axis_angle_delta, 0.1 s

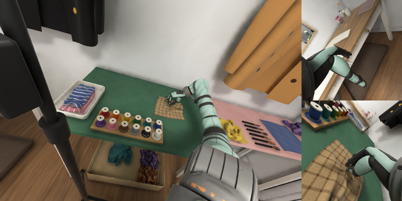R 335 -672 39, 4 2 -100, 89 46 4, 0, tips 12 34 101, 20 40 104, 3 42 104. L 666 220 168, 0 0 -100, -99 -16 0, 81, tips 13 10 103, 18 -89 104, 3 -89 105. Base. Head -55 30. Camera 212 -76 497, 31 -71 -63, -78 -57 26

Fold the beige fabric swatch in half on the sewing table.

right position: -0.2 0.3 -0.1; rotation: -0.32 0.65 0.69 0.8; gripper: 3.9; thumb: 0.0 -2.2 0.3; index: 0.0 2.4 0.2; middle: 0.0 2.4 0.2
left position: 0.0 0.0 0.0
base: 0.0 0.0 0.0
